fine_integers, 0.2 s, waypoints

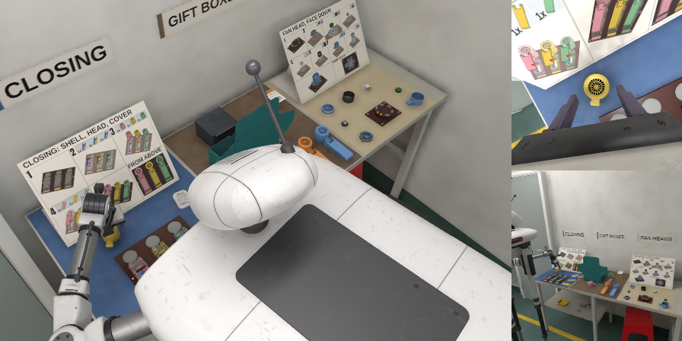R 738 19 73, 31 -14 -94, -39 -92 1, 70. Base. Camera -118 323 1283, 43 -49 -76, -75 -66 1
73787,1851,7259,29635,-5961,5227,7011,0,0,0

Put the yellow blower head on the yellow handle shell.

73993,1751,6260,29789,-5888,5227,6211,-2,-22,-1
